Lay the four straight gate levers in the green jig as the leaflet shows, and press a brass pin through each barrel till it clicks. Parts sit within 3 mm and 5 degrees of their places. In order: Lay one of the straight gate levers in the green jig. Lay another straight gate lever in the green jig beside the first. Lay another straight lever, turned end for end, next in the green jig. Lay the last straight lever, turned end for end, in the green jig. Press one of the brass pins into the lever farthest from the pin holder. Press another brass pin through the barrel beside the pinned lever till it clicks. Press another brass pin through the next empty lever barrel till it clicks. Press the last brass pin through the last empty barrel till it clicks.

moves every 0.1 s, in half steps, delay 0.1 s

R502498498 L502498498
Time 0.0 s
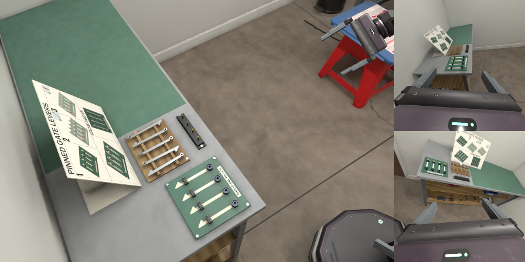C557 R593661417418556487458457580110e711664414 L571662275437536568577528557110e642683177

B501497502
B504491507
L502500502 B509482514
B513472521
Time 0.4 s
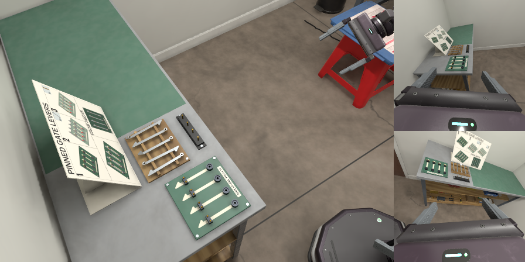C557 R590661417419556486457457579110e709664416 L570662275436536568576527558110e642683178

R498504508 B517464527
B521457533
B525451538
B527447541
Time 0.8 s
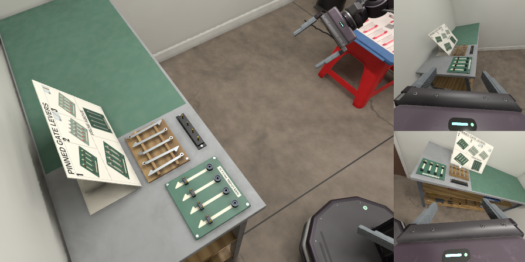C557 R572661426420556479450457575110e692663432 L564662283430536562571528565110e644683190

B528443544
B530441546
B531440547
B530441546
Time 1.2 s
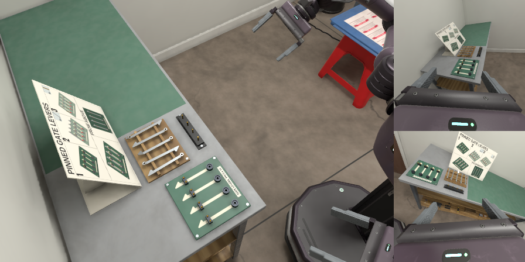C557 R541661435424556468440457568110e661663457 L554662292422536551561528574110e646683210

B529443545
B528445543
B525450539
B522456534
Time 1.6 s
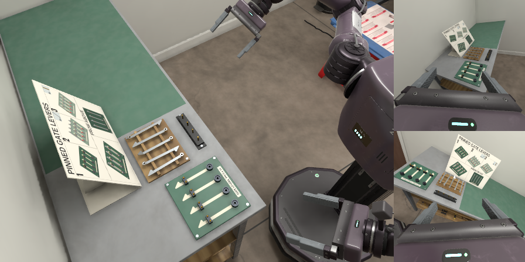C557 R510662439429557458431457559110e626663478 L542662299416536540551528582110e645683231

B518463529
B514470524
B510478517
B506487510
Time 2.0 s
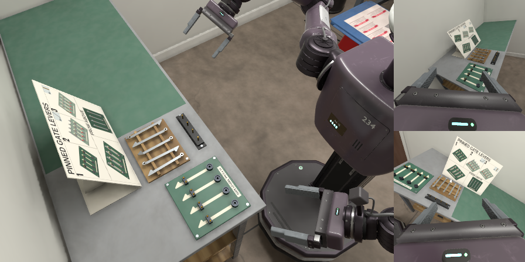C557 R491662439433557452427458553110e601664488 L534662303413536533544527586110e643683245

hold
hold
hold
hold
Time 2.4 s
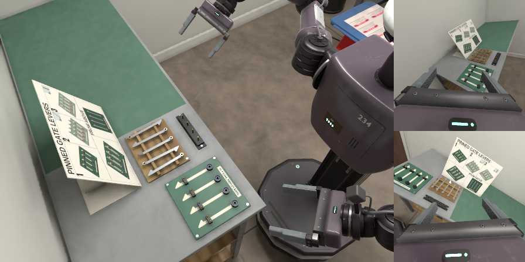C557 R490661439433556452426457552110e596664490 L534662303412536532543527586110e642683247

hold
hold
hold
hold
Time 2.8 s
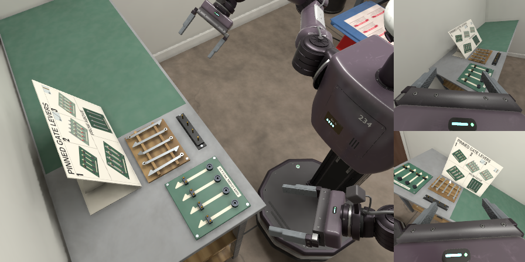C557 R489661439433557452426457552110e596664490 L534662303412536532543527586110e642683247

R500510486498502498460 L512498486
R492526470496506496460 L520500470
R486546450496508492460 L532500448e542528520
R480560434494512490500 L540500432e534544526
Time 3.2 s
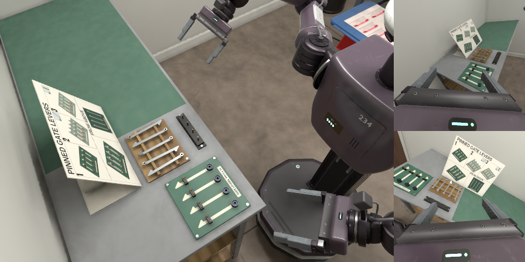C557 R488666435433557453427460555110e595664490 L537662299412536532543528586110e646684248

R478570424492514488460 L534500440
R478572422490514488460 L524500460
R476572424490514488460 L512498482
R476572426492514488465
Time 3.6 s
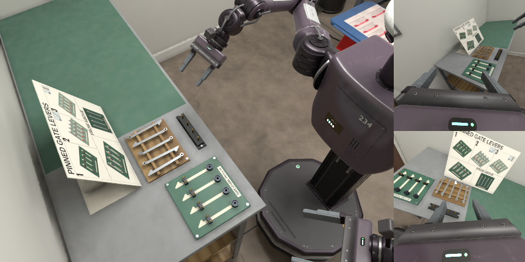C557 R482681418434560455430471565056e586662492 L543662287412536532543527586110e651692253

R478572424492514488500
R478572424490514488500 L502500500
R476570424490514488500
R476570426492514488500
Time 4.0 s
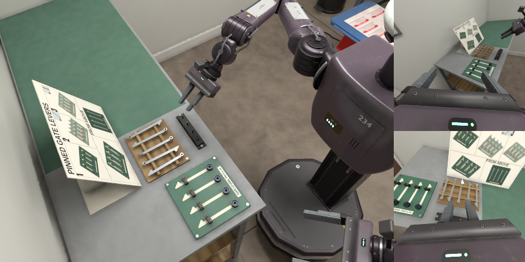C557 R477697401435564458435482573028e568658491 L543662287412536532543527586110e651692253

R478572424492514488500
R478572424492514488500
R476570426492514488500
R478564430492514490500
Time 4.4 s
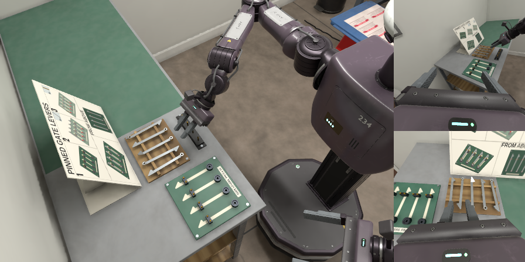C557 R471713384437567461442493581028e544659484 L543662287412536532543527586110e651692253

R484550444492510492500
R492532464496506494500e456504466
R498514484e476498482
hold
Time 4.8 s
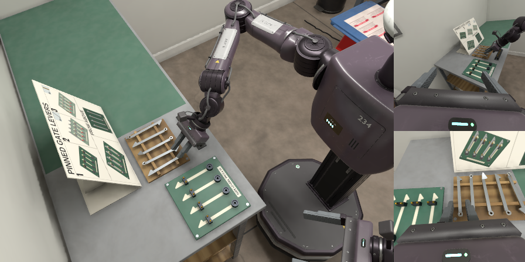C557 R467723374439570462447500585028e530662474 L543662287412536532543527586110e651692253

R502500502
hold
hold
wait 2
R504496502 L504496502
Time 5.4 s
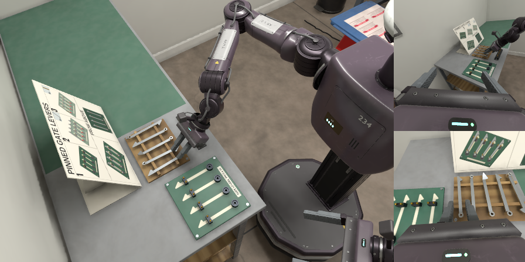C557 R467724373439569462447499585028e529661473 L543662287412536532543527586110e651692253

hold
hold
hold
R496506498 L502500500
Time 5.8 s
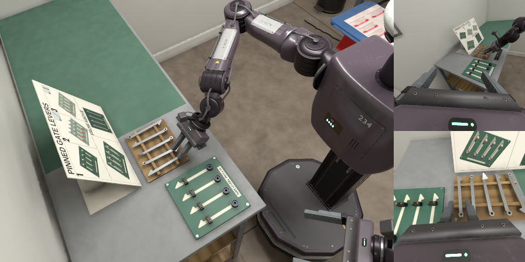C557 R468723374439569462447499585028e529661473 L543662287412536532543527586110e651692253

R488512494
R480520488
R474526484498502500500
R474528484
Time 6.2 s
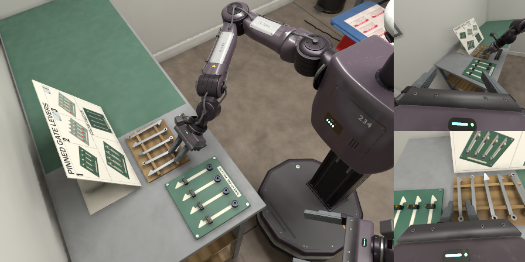C557 R464727372439570462447500585028e527662471 L543662287412536532543527586110e651692253

R480526488
R488518492
R496510498
hold
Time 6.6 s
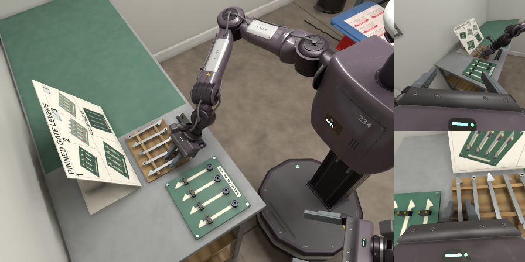C557 R460732369439569462448500585028e524664468 L543662287412536532543527586110e651692253

hold
R502498500500500500472
hold
hold
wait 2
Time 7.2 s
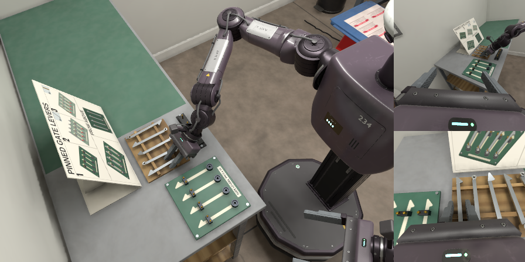C557 R460732369439569462448500585026e523664467 L543662287412536532543527586110e651692253

hold
hold
hold
R502488502
R504474500
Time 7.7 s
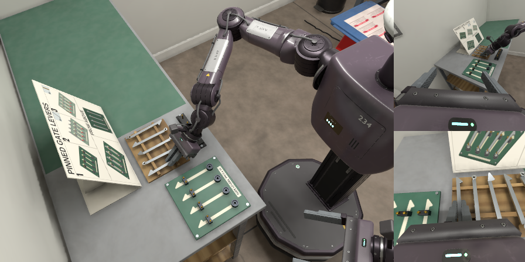C557 R460732369439570462448500585009e523664467 L543662287412536532543527586110e651692253

R516466486
R530466470
R550476448
R568490430500502500500
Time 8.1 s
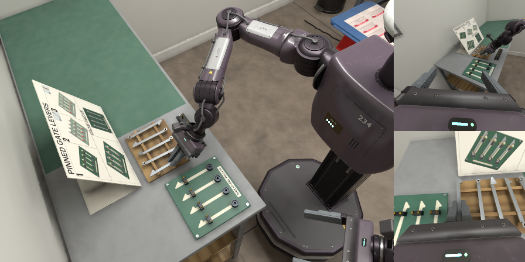C557 R464726365439569462448500585009e522663466 L543662287412536532543527586110e651692253

R576498422
R576500422500502500500e450506408
R576500422
R578500422500502500500
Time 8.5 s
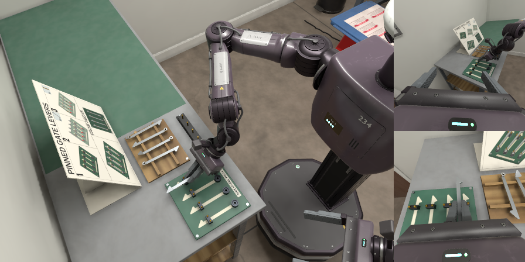C557 R480725348438569463449500586009e512665451 L543662287412536532543527586110e651692253

R576500422
R576500424500502500500e476486356
R570502430e488460360
R558506442e498456380
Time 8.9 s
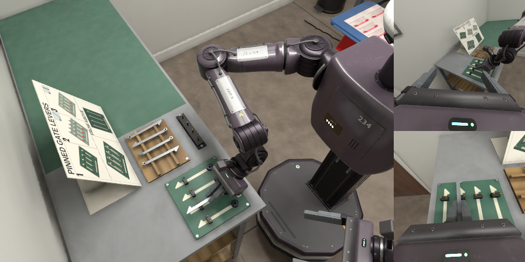C557 R497726330438569463449500586009e504666423 L543662287412536532543527586110e651692253

R538510466500502500500e506472420 Le502498502
R518512488e504486464
hold
hold
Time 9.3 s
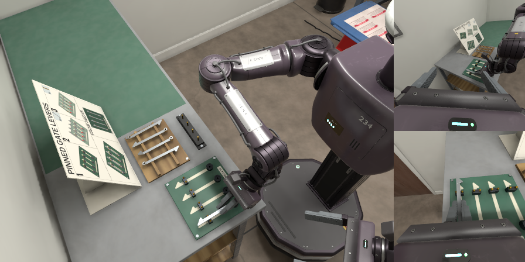C557 R504728323437569464450500587009e505659405 L543662287412536532543527586110e651692253

hold
R502498500
R502500500
R502504502e500496498
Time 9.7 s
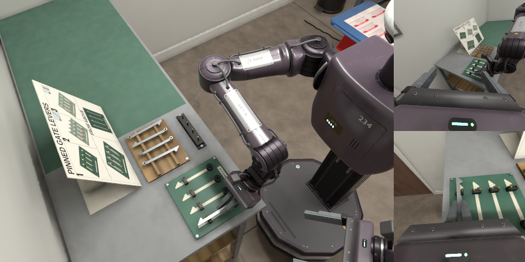C557 R503728323437569464450500587009e505659405 L543662287412536532543527586110e651692253

R502508504e500490496
R502510502e500490494
R502510502e500490494
R502508502e500488496
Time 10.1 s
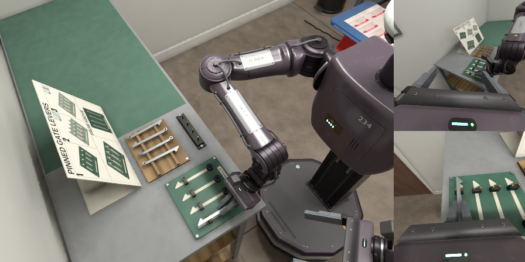C557 R503731323437569464451500587009e505657404 L543662287412536532543527586110e651692253

R502504502500500500515e500488492
Re500492492
R500500500
hold
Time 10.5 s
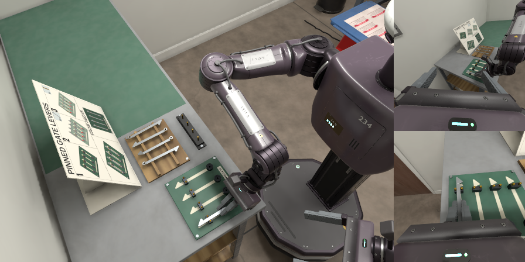C557 R504732323437569465451500587015e505655402 L543662287412536532543527586110e651692253

hold
L502498504
R502498504
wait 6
R500500504
hold
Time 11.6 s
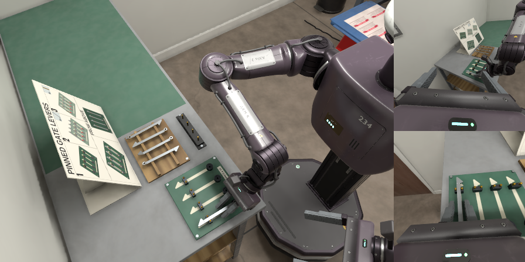C557 R503732323437569465450500587024e505655402 L543662287412536532543527586110e651692253

hold
R502498502
R502496502
R502484502e502480496
R498472508500500500504e504456500
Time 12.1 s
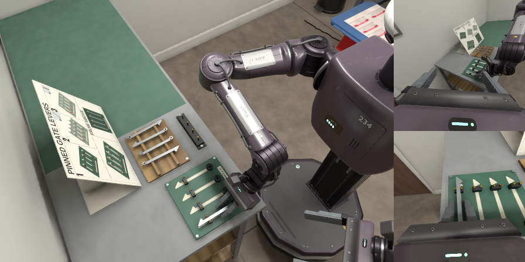C557 R503732323437569465451500587024e505655403 L543662287412536532543527586110e651692253

R486466526e504440522
R472466546e500448556
R456478570e496472596
R446492586e496506628
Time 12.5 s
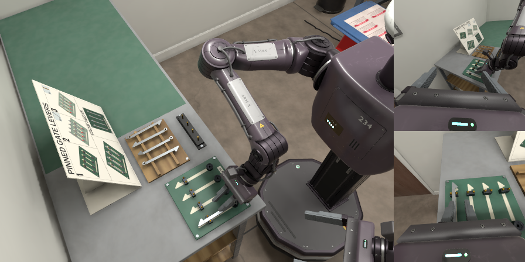C557 R500725328437569465450499587028e506644408 L543662287412536532543527586110e651692253

R442500594498502500500
R440500594
R442498592
R442498590
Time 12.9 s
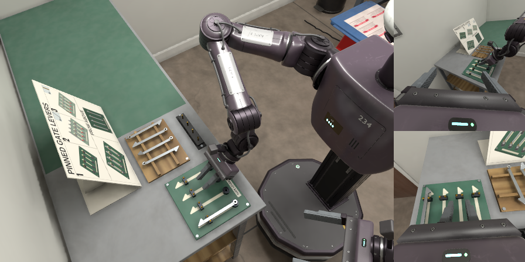C557 R488725348437569465451500587028e508646438 L543662287412536532543527586110e651692253

R442500592500500502500
R440498592
R440498592
R442500592
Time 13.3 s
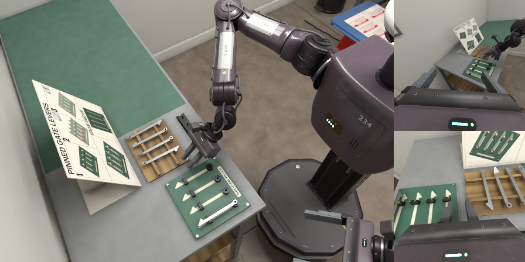C557 R475724367436569465452500587028e522652466 L543662287412536532543527586110e651692253

R442500592500500502500
R442498590
R442498590
R446498586
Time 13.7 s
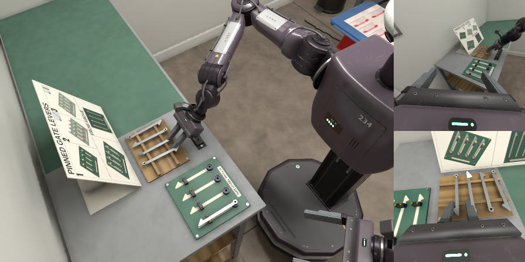C557 R461725387436568465452500587028e537659480 L543662287412536532543527586110e651692253

R458498566498502502500
R474500542
R490498520500500500500
R498496506
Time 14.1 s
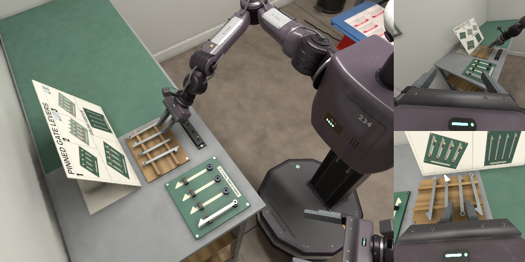C557 R452725402435567464452500588028e544661484 L543662287412536532543527586110e651692253

hold
hold
hold
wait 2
R504500498
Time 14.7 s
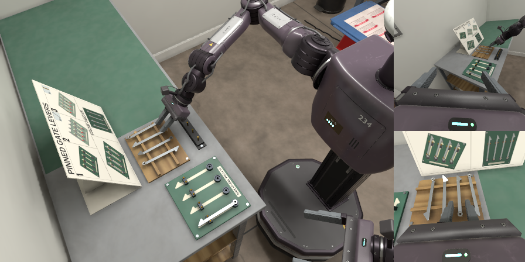C557 R451724403436568464452500588028e545661484 L543662287412536532543527586110e651692253

hold
R502498498
hold
hold
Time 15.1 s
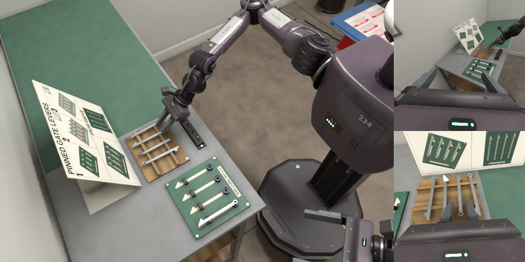C557 R452725402436568464452500588028e544661484 L543662287412536532543527586110e651692253

R494506496
R484514490
R472522484
R466528482
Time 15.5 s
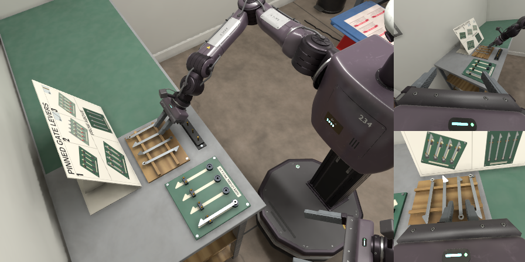C557 R449727401436568464452500588028e542661482 L543662287412536532543527586110e651692253

R474526484
R488518492
R498508498
hold
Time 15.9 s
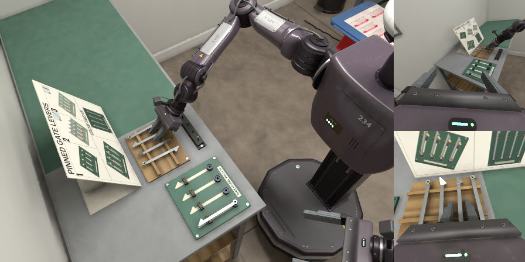C557 R444732398436568464452500588028e535659478 L543662287412536532543527586110e651692253

hold
R500498500500500500472
hold
R502498500
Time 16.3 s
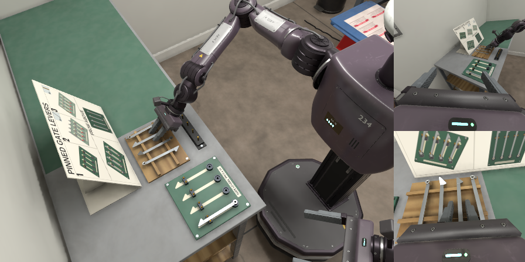C557 R443732398436568464452500588028e535659478 L543662287412536532543527586110e651692253

hold
hold
hold
hold
hold
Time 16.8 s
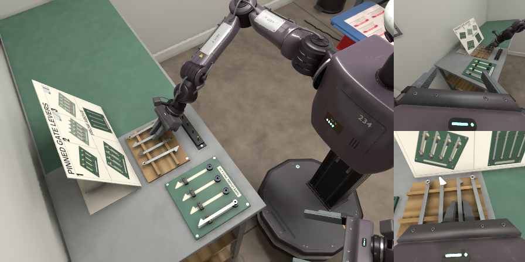C557 R444732398436568464452500588010e535659478 L543662287412536532543527586110e651692253

hold
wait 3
R502488500
R504476498
R512466488
